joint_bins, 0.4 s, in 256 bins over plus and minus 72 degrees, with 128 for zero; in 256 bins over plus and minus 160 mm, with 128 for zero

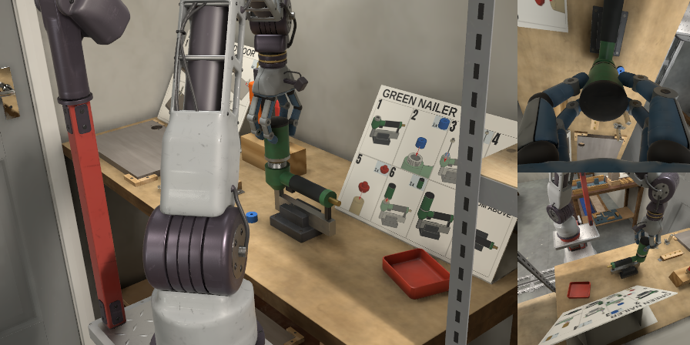R joints -40 25 95 0 60 -149, 716 364 206, 0 0 -100, -99 -16 0, 37, tips 19 -26 145, 18 27 146, -18 26 146, -18 -26 146. Torso joints 386. Camera -124 -750 744, 53 74 -41, 80 -60 -6

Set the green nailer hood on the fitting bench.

128 124 116 128 144 153 45 128 128 128 129 128 128 129 128 128 129 128 128 128
